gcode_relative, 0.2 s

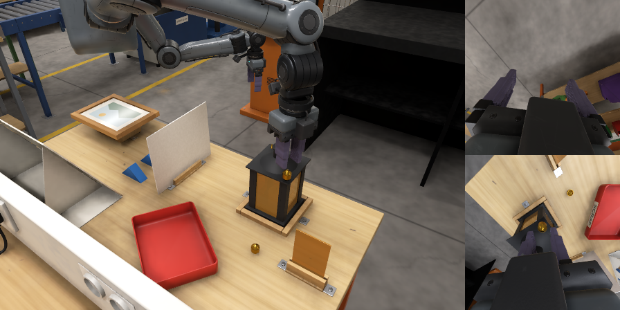R 379 -606 213, -1 0 -100, -95 -31 1, 30. L 556 213 2, 0 0 -100, 0 -100 0, 94. Base. Camera 106 -1183 684, 20 78 -59, 97 -25 -1

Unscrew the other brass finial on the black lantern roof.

T1 G91 G1 X-0.2 Y0.0 Z-22.6 A-0.1 B-0.4 C0.0 S29.8
